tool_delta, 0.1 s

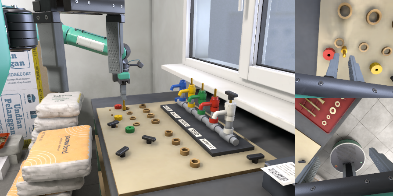R -75 59 327, 0 100 0, -41 0 -91, 110. L -118 323 1130, 0 100 0, 27 0 -96, 22. Base. Camera 403, 0 28 96, 100 2 0

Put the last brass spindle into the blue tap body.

R500500500500500500500 L500501521500499499500 B500500500
